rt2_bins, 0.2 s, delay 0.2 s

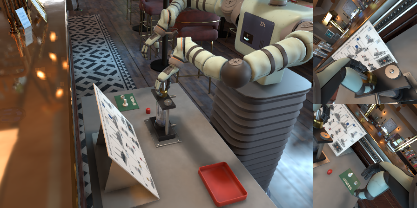R 449 -279 263, 0 0 -100, 99 17 0, 38, tips 13 14 105, 20 65 105, 6 65 106. L 479 -2 222, 0 0 -100, -92 -40 0, 28, tips 13 -20 104, 20 -60 106, 5 -60 105. Base. Camera 783 817 750, -26 -78 -56, -95 31 1

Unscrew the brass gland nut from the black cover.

0 128 128 128 128 128 128 132 128 128 128 128 128 128 128 128 128 128 128 128 128 128 127 165 128 135 129 128 124 129 127 124 129 128 128 128
